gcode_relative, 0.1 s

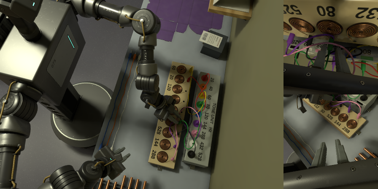R 480 -303 211, 38 55 -75, 82 -57 0, 22. L 666 -71 81, 72 -20 -67, 26 97 0, 22. Base. Camera 571 -389 1138, -9 35 -93, 97 26 0

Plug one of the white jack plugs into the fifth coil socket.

T2 G91 G1 X-7.4 Y4.6 Z23.1 A-0.2 B0.4 C0.5 S22.1
